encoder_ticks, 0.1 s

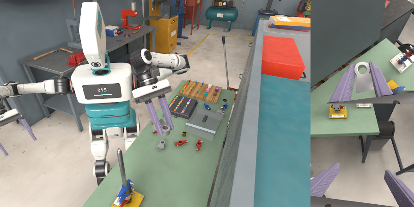R joints 122 102 -99 120 -70 79 -24, 389 -371 255, 42 41 -81, 70 -72 0, 110. L joints 136 36 -103 80 -90 97 65, 575 287 468, 52 27 -81, 47 -89 0, 35. Torso joints 313. Base. Camera 1045 201 917, -81 9 -58, 11 99 0
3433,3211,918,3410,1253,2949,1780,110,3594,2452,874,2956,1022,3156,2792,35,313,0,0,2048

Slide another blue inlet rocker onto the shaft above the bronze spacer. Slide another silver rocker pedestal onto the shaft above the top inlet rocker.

3433,3212,918,3409,1253,2949,1779,110,3575,2358,865,2919,1023,3193,2926,0,313,0,0,2048
